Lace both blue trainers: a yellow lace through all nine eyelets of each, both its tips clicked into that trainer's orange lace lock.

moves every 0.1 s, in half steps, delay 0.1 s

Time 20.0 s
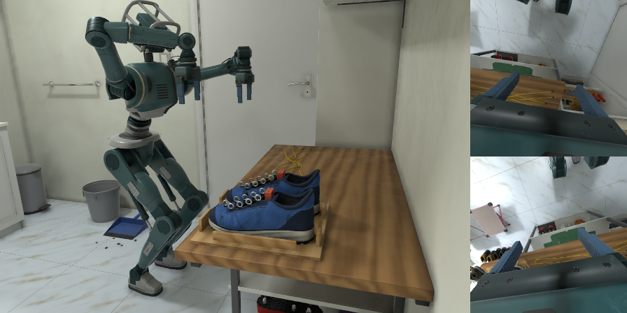C516 R458535595500600501540499592110e385471580 L514547677500600501539499592110e505508749

hold
B501499500
B502497500
B504494500
B506491500
B508488500
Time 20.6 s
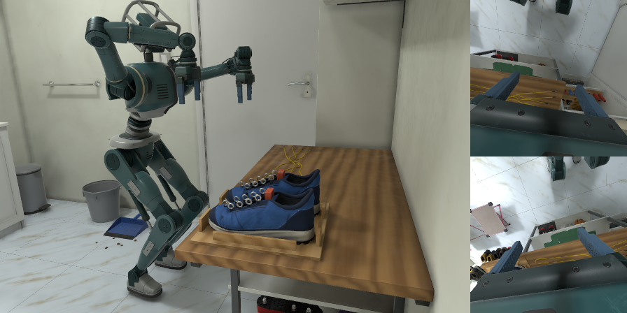C516 R458535593500600501540499592110e385471578 L514547675500600501539499592110e505508747

B509485499
B511482499
B513480499
B515477500
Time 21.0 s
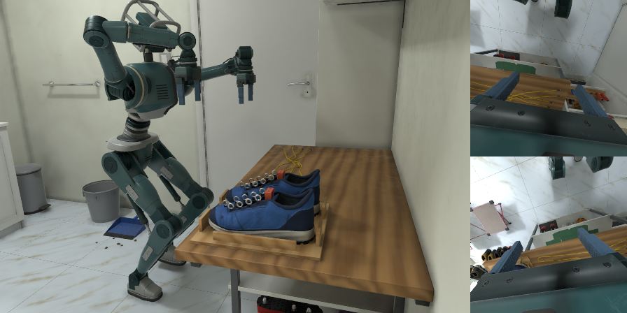C516 R459535585500600501540499592110e386471569 L515547667500600501540499592110e507508738

B517474499
B518472499
B519470499
B521468499
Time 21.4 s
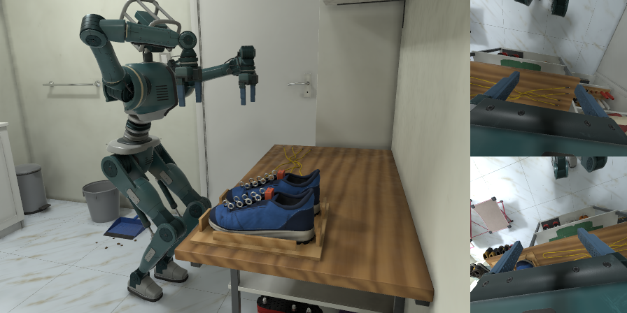C516 R461535574500600501540499592110e388471559 L517547656500600501540499592110e508508728

B522466499
B523465499
B524463499
B525462499
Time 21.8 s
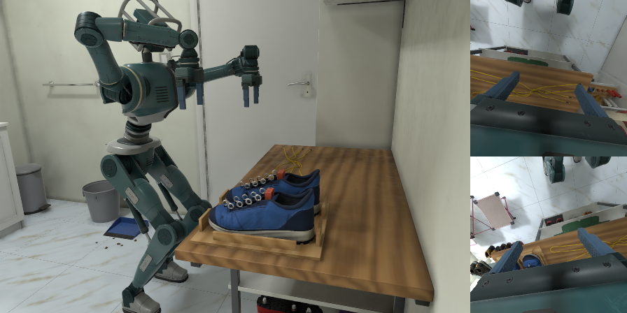C516 R464535557500600501540499592110e390471543 L520547639500600501540499592110e511508711

B525461499
B526460499
B526459499
B526459499
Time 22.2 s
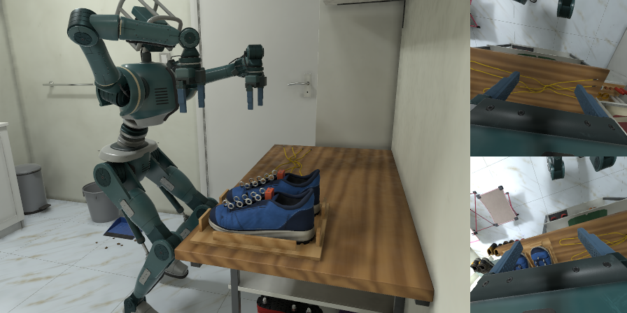C516 R467535537500600501541499591110e393471524 L523547619500600501540499592110e515508691

B526459499
B527459499
B527459499
B526460499
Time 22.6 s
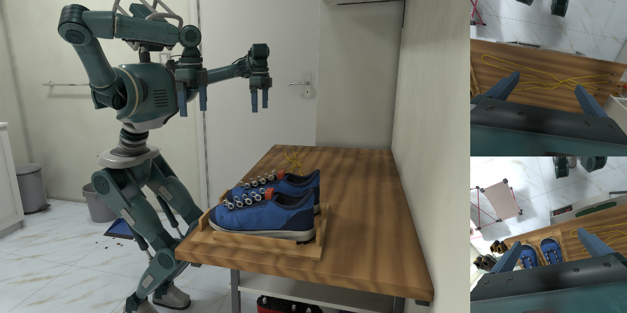C516 R470535517500600501541499591110e396471503 L526547599500600501541499591110e518508671

B525461499
B524462499
B524463499
B523464499
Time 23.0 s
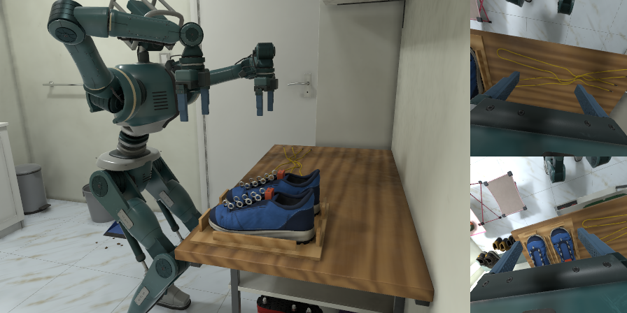C516 R472535497500600501541499591110e399471484 L529547579500600501541499591110e521508651

B522466499
B521468499
B520470499
B518472499
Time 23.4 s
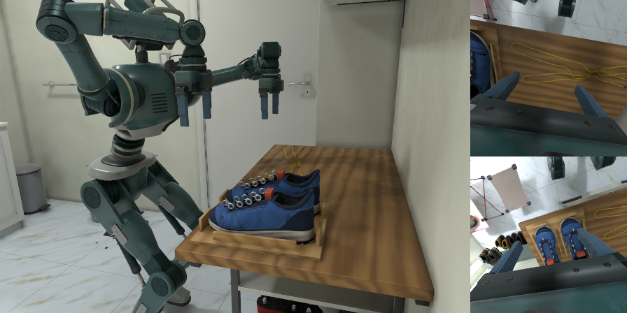C516 R475535478500600501541499591110e402471463 L532547559500600501541499591110e525508630

B516474499
B515477499
B513480499
B512482500
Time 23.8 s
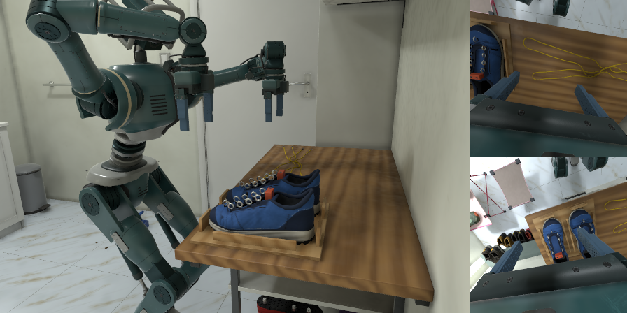C516 R477535465500600501542499591110e403471451 L534547546500600501541499591110e527508617

B510485500
B508488500
B506491499
B504493500
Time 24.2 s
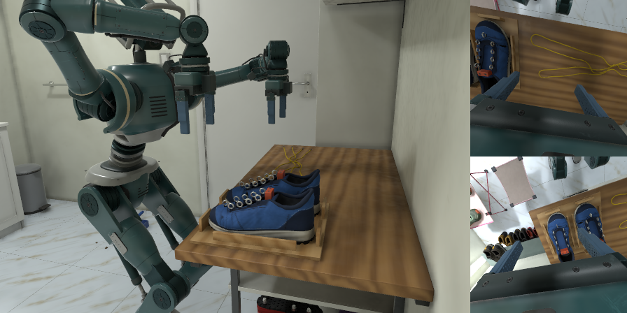C516 R478535458500600501542499591110e404471445 L535547539500600501541499591110e528508611

hold
hold
hold
hold
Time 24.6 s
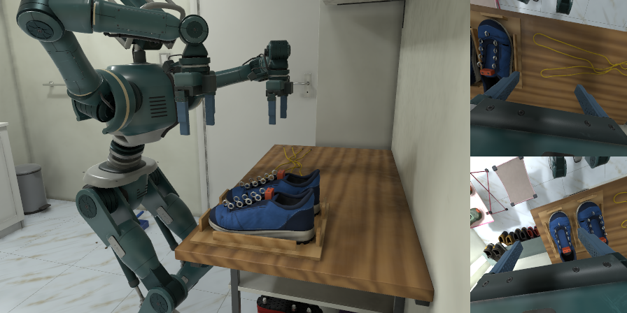C516 R478535457500600501542499591110e404471444 L535547538500600501541499591110e528508610

hold
R502504502500518500460e506508494 L505506516500482500460
R506506506498538502460e512506495 L509510535500462500460
R511510507498554502460e516504497 L514516553500446500460
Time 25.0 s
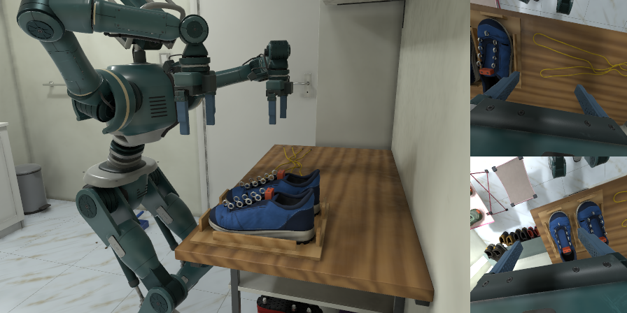C516 R478535457500600501546499589110e404472443 L535547539500600501537499593110e528508611

R511510507498564502460e520502499 L516520561500436500500
R511512507498570502460e520506497 L517522565500430500460
R513512509496570502460e522510494 L517520567500430500460
R513512509496570502460e522506496 L517520567500430502467
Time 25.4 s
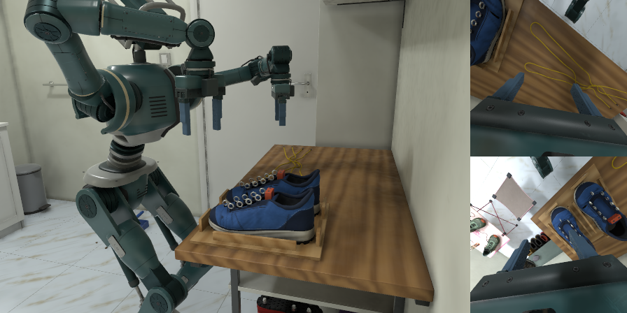C516 R480537458498600500579502561073e408473443 L539551551500600501494499600089e527510623

R511512509498570502466e520504499 L517520567500428502500
R511512509498570502500e520504499 L517522567500428500500
R511512509498570502500e520512495 L517522567500430500500
R513512509496572502500e519516491 L517520565500430500500
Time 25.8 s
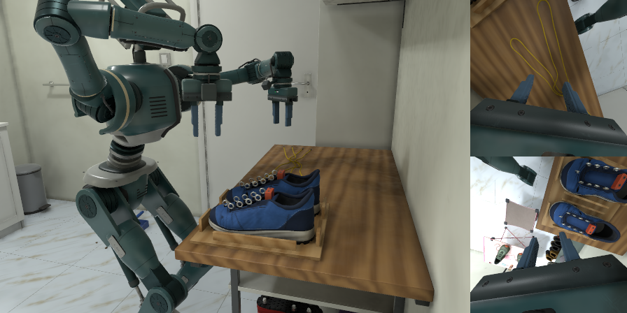C516 R483540460495600499599505514037e413474442 L542555565500600500445500583056e523512636

R513512509498572502500e520512493 L517520565500430500500
R511512509498570502500e518510495 L517520565500430500500
R511512509500570502500e516510497 L517522567500430500500
R511512509502572502500e514506499 L517522567500428500500
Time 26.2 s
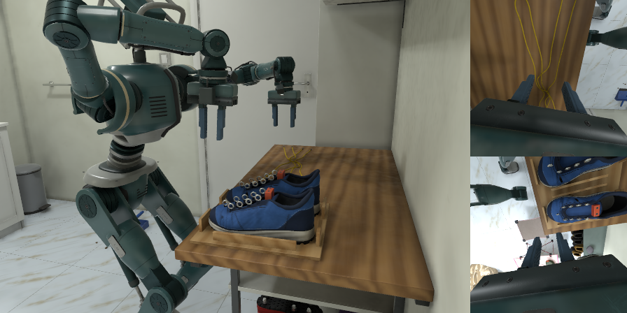C516 R485543463492600501590507458030e418477441 L546560581500600500408500540056e516515650

R513512511502572502500e514510495 L517520567500430500500
R513512511502570502500e512508497 L517520567500430500500
R513514511502570502500e510510495 L517520567500430500500
R513512511502570502500e508510495 L517520567500430500500
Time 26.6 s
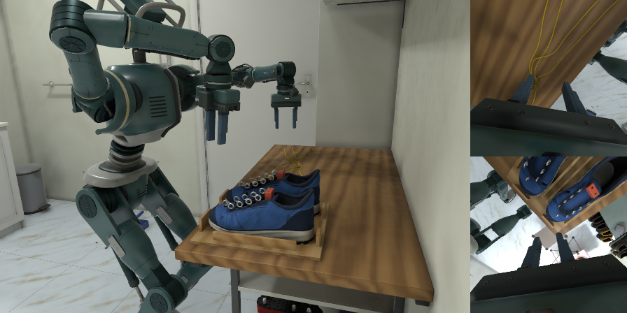C516 R488545465493600507557510419030e421479440 L550565595500600500401500489056e509518659

R513512511502570502500e508506497 L517520567500430500500
R513512511504570502500e506498504 L517522565500428500500
R515512511504572502500e504506498 L517520565500428500500
R515510509504572502500e504508496 L517522567500430502500
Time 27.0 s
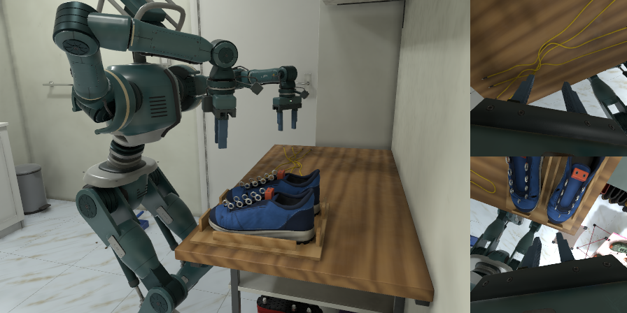C516 R491548467495599512510512401030e422480440 L553569608500600499420500441056e503520665

R513512509502570502500e502500500 L517520567500430500500
R515512511502570500500e500500500 L517520567500430500500
R515512511504570500500e500506496 L517520567500430500500
R515512509504570498500e498500498 L517522567500430500500
